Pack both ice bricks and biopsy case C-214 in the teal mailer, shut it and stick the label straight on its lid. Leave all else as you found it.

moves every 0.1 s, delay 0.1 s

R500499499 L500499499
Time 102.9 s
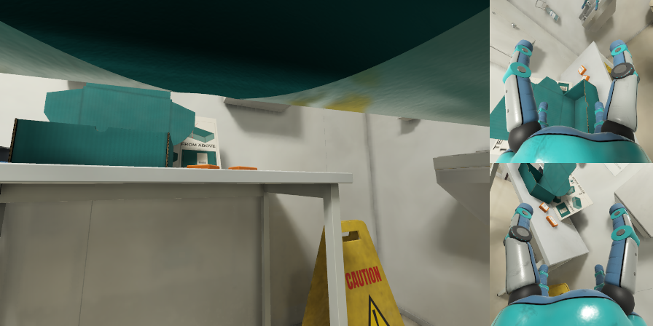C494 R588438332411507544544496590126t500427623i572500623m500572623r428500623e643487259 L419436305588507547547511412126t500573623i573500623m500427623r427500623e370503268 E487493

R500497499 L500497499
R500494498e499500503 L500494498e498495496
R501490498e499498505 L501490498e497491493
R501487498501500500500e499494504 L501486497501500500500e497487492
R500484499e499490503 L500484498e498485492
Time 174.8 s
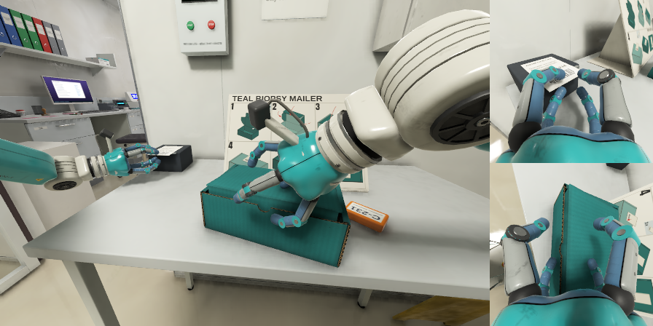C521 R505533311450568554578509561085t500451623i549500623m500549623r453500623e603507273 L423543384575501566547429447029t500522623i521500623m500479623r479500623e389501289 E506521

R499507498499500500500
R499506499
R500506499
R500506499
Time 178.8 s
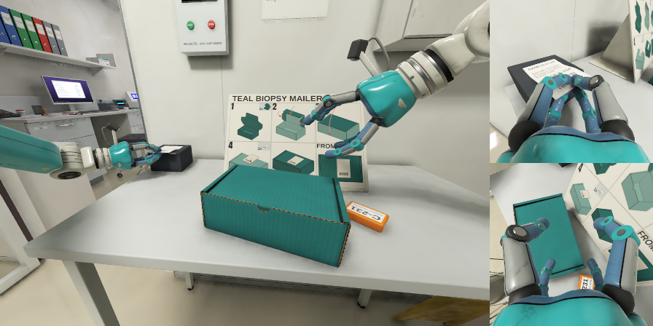C521 R536513333439564547579553529085t500451623i549500623m500549623r451500623e623496262 L423539387575509566548424456001t500508622i507500623m500494623r493500623e390496291 E506521

L501476504482501501500t500494497i489500494m500512493r511500494
L500471505482500502500
L500468507482500502500
L509471498486501501500
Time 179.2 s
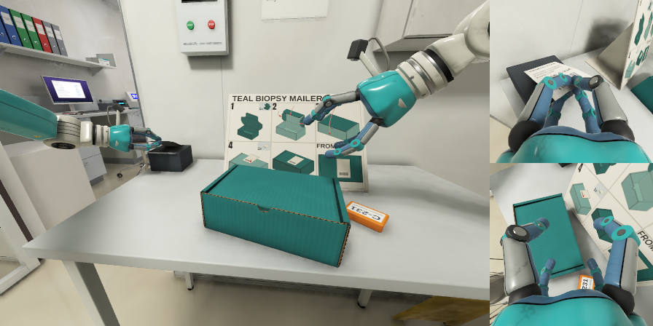C521 R536513333439564547579553529085t500451623i549500623m500549623r451500623e623496262 L424530390574527561549416478000t500507622i507500623m500494623r493500623e388480293 E506521

L525482482493502501500
L536490469498503500500
L540492466501504500500
L540492466501505500500
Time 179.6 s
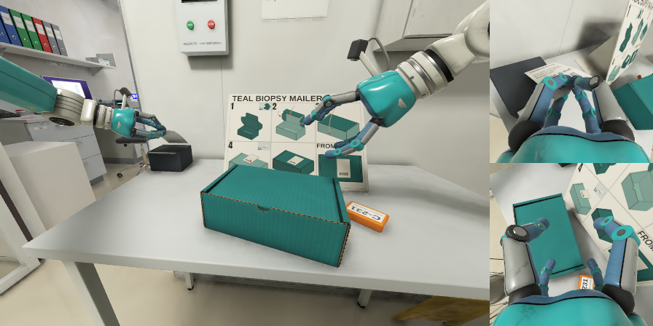C521 R536513333439564547579553529085t500451623i549500623m500549623r451500623e623496262 L433522384575536555550414488000t500507622i507500623m500494623r493500623e385467292 E506521

L540492466501505500500
L540492466501505500500
L540493466500504499500
L540493466500504499500
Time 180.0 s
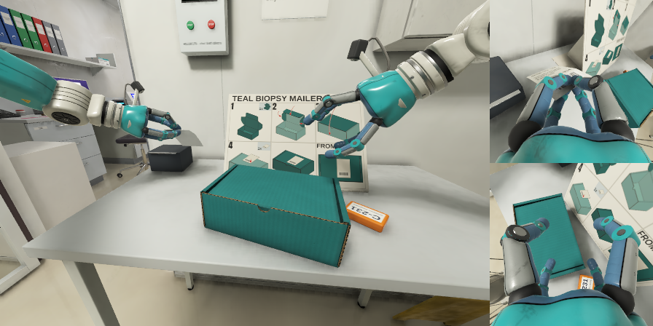C521 R536513333439564547579553529085t500451623i549500623m500549623r451500623e623496262 L450520370579535551549414483000t500507622i507500623m500494623r493500623e380462288 E506521

L540494466501504500500
L540495467501505500500m500513492
L539497467501505500500
L540498466501504499500
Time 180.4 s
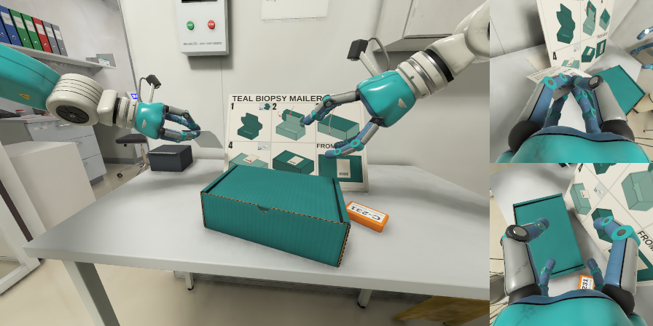C521 R536513333439564547579553529085t500451623i549500623m500549623r451500623e623496262 L465518357581534547548414480000t500507622i507500623m500494623r493500623e378465286 E506521

L540500466501504499500
L540500466500504500500e505541502
L540499467501504500500e511537504
L540499466501504500500e515536505
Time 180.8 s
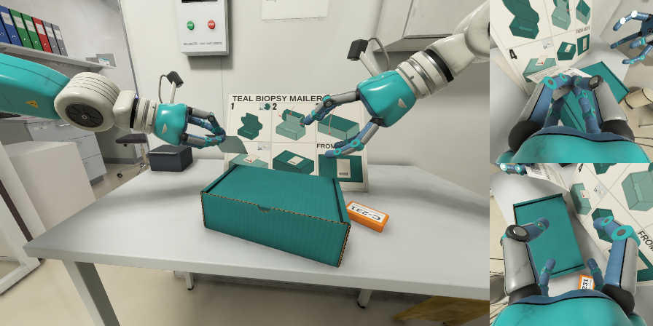C521 R536513333439564547579553529085t500451623i549500623m500549623r451500623e623496262 L483518343584534542546414476000t500507622i507500623m500494623r493500623e378481286 E506521

L539499466501504499500e520534506
L540500466501504499500
L541499467501504500500
L531499474500503500500
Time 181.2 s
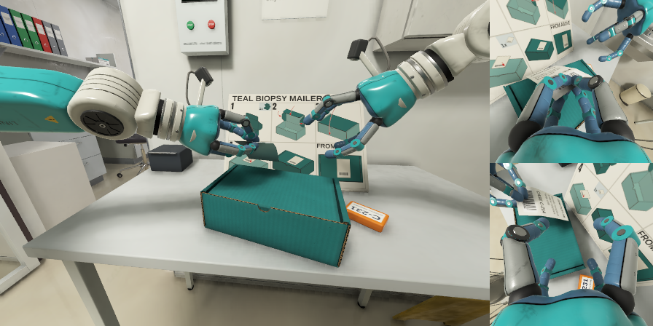C521 R536513333439564547579553529085t500451623i549500623m500549623r451500623e623496262 L502518327587533537544415472000t500507622i507500623m500494623r493500623e386495289 E506521

L514499487
hold
L500499499
hold
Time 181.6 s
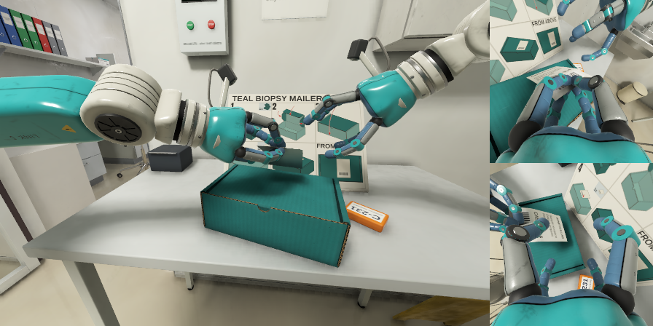C521 R536513333439564547579553529085t500451623i549500623m500549623r451500623e623496262 L510518320588533534543415471000t500507622i507500623m500494623r493500623e392501290 E506521

Lt500495497m500514491
R495502500t500508500i491500500m500492500r508500500 L503501501499501501500
R487508502500501500500t500512500i488500500m500488500r512500500 L509505504496501502500
R482512504t500512500i488500500m500488500r512500500 L511509505494501503500
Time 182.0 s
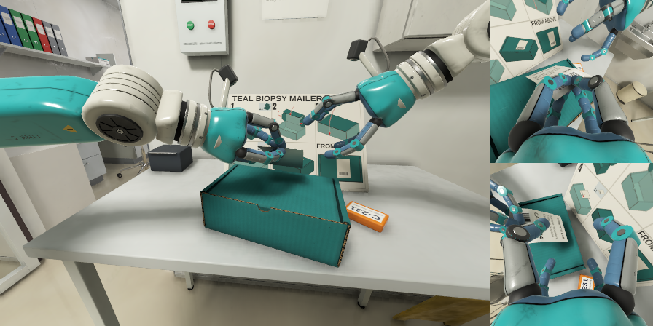C521 R536513333440564547579553529083t500452623i548500623m500548623r452500623e622496263 L511519321588533534543415471000t500507622i507500623m500494623r493500623e393501291 E506521

R480514505500501500500t500512500i488500500m500488500r512500500 L507511503
R479513505500501500500t500512500i488500500m500488500r512500500 L501511499
R479513504500501500500t500512500i488500500m500488500r512500500 L498510494
R484509503t500512500i488500500m500488500r512500500 L497509492e497507496
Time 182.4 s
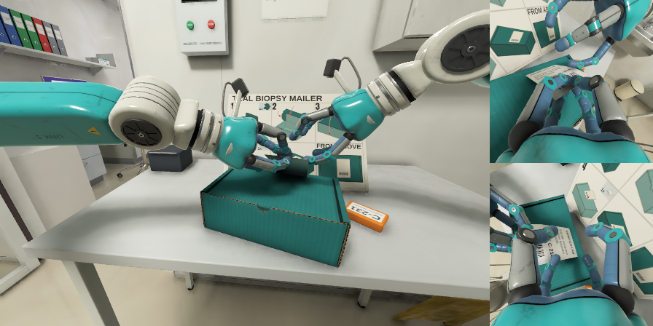C521 R529519335440564548580553528057t500465623i536500623m500536623r464500623e616501267 L514523322587538531546414476000t500508622i507500623m500494623r493500623e396500293 E506521

R493504501t500512500i488500500m500488500r513500500 L497509492e497506496
Rt500511500i488500500m500487500r513500500 L498508493e498509495
Rt500506500i495500500m500494500r506500500 L498508493e498513493
R498504500t500503500i495500500m500494500r506500500 L498506495e499511494
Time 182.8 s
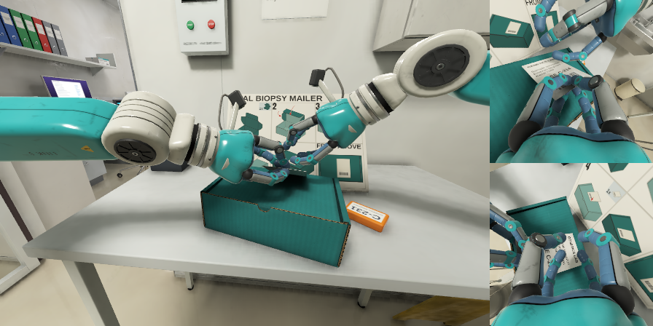C521 R524522337440564548580553528025t500482623i520500623m500521624r480500624e613503269 L513528319587538531545414476000t500508622i507500623m500494623r493500623e395504291 E506521

R493513502t500504499i495500499m500495498r505500498 L499502498e500505497
R492520502t500507497i490500496m500490495r510500495 Le501502499
R496520501t500500499i498500500m500499500r501500500 L500499500
R499516499t500498501 L501499501e501503499
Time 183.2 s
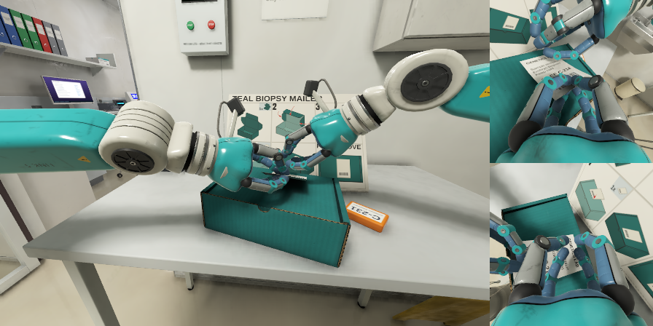C521 R521528337440564548580553528013t500487623i514500622m500513622r487500622e611506269 L513530318587537531545414475000t500508622i507500623m500494623r493500623e395507289 E506521

R501511499 L501499502e502502500
R500508499m500502501r498500501 Le501501500
R500506499 L500499501
R500503499
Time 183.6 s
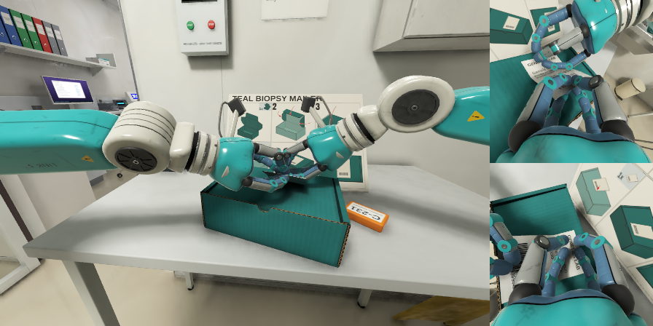C521 R521534338440564549580554528016t500485623i514500623m500514623r486500623e610509268 L513530319587538531545414476000t500508622i507500623m500494623r493500623e395507289 E506521

Rr498500500 L501498500500500500500t500495498i490500494m500515490
Lt500494497i488500493m500517489r513500492
Lt500493496i486500492m500518488r514500491
Rm500502501r497500501 Lt500492496i485500491m500520487r516500490
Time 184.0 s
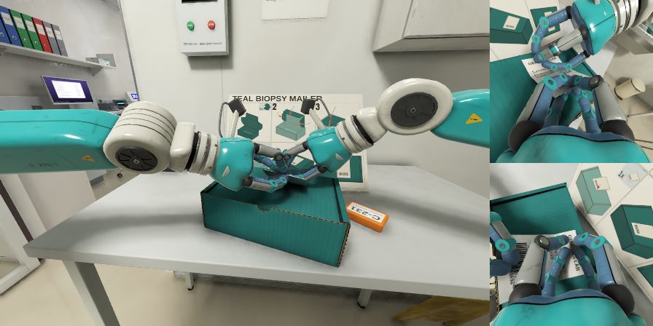C521 R521534338440564548580554528015t500485624i514500623m500513623r487500622e610509268 L513530319587538531546414476001t500508622i507500623m500494623r493500623e395507289 E506521

Rr496500501 Lt500491495m500517489
R500500499500499500500 L502498499501498501500
R500500499500498500500m500503501r495500501 L503498499501497502500
R500500499500497500500 L504498498501496502500
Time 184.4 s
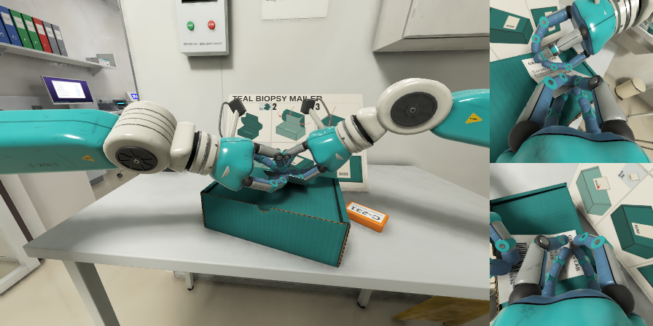C521 R521534338440564548580554528015t500485624i514500623m500514623r487500622e610508268 L513530319587538532546415476000t500507622i507500623m500494623r494500622e396508289 E506521

R500500498500497500500r495500502 L504498498501496502500
R500502498500497500500 L504499498501497501500
hold
Rr495500502 L502498500500499500500
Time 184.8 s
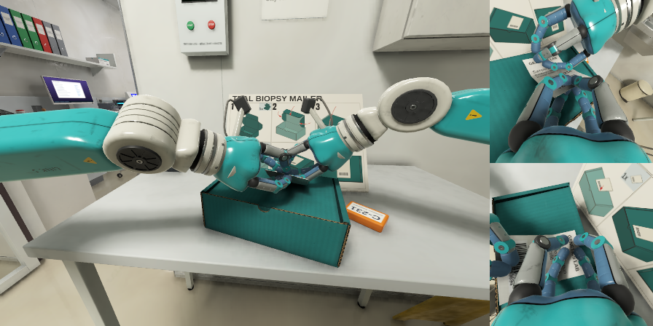C521 R521534338438564545578553532016t500485624i514500623m500514623r486500623e610508268 L514530318584540536550416478000t500507622i507500623m500494623r494500622e398511288 E506521

Rm500503501
hold
hold
Lt500496498i492500496m500509495r508500496
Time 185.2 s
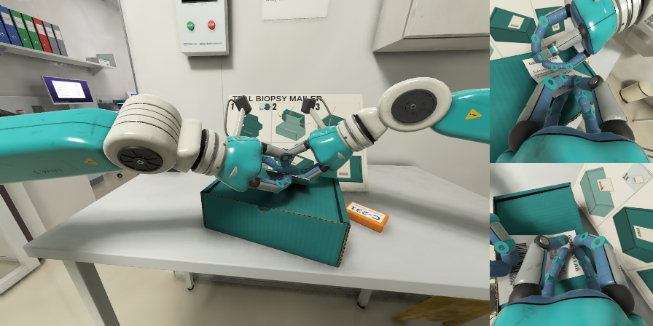C521 R522534338438564545578553532016t500485624i514500623m500514623r486500623e610507268 L514530318584541537550416478000t500507622i507500623m500494623r494500622e398512288 E506521

Rr494500502 L501498500t500499500i499500500m500501500r501500500
L501497499t500502500i501500500m500498500r499500500
L501497499t500503500i503500500m500497500r497500500
L501497498t500504499i504500499m500496499r496500499
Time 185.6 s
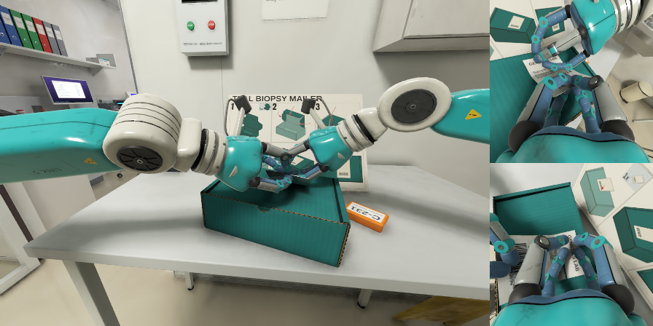C521 R522534338438564545578553532016t500485624i514500623m500514623r486500623e610507268 L514530318584541537550416478003t500508623i508500624m500492624r492500623e398511288 E506521

Rm500504502 Lt500508500i508500500m500491500r491500500
L500498498t500514500i514500500m500484499r485500500
Rr494500502 Lt500511501m500483499
R500501499500500500500 Lm500484498
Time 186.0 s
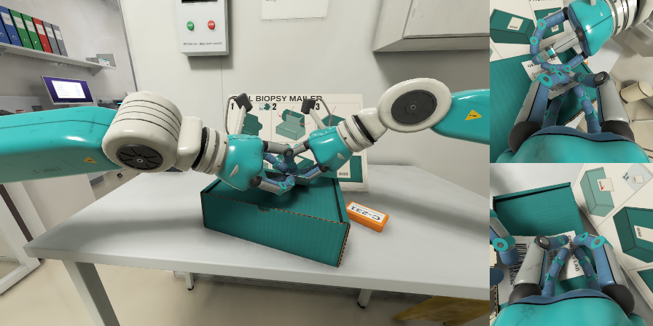C521 R521534338438564545578554532016t500485624i514500623m500514623r485500623e610508268 L515529318584540537550416478018t500517623i515500623m500485623r485500623e399512288 E506521

Lm500488499
Lt500501500
Lm500496501
L499499500m500502502
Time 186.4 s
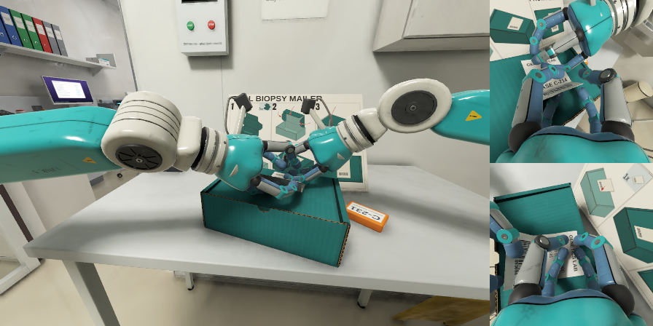C521 R521534338438564545578554532016t500485624i514500623m500515623r484500623e610508268 L515529318584540537550416478040t500523623i523500623m500470621r476500623e398512288 E506521

Rr496500501 L499499500m500506502
Lm500508501
hold
hold
